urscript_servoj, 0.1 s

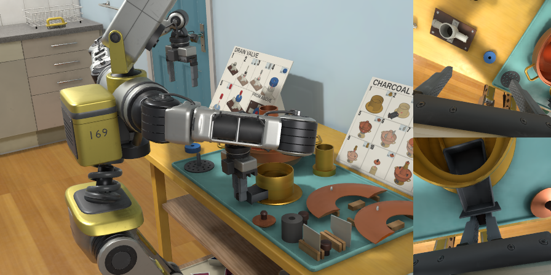R joints 84 41 -105 133 -106 80 88, 289 -124 35, 0 -1 -100, 8 -100 1, 15. L joints 108 82 -84 116 -77 110 -126, 337 370 248, 0 0 -100, 31 -95 0, 110. Torso joints 378. Base. Camera -314 -1312 712, 37 86 -35, 91 -42 -6
servoj([1.4647, 0.7230, -1.8260, 2.3130, -1.8573, 1.3995, 1.5422]) # right
rq_move(221) # right
servoj([1.8793, 1.4288, -1.4587, 2.0194, -1.3398, 1.9207, -2.1912]) # left
rq_move(0) # left
set_torso([0.378])
set_base([0.000, 0.000, 0.0000])

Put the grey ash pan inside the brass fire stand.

servoj([1.4702, 0.7057, -1.8067, 2.2226, -1.8269, 1.3909, 1.4657]) # right
rq_move(255) # right
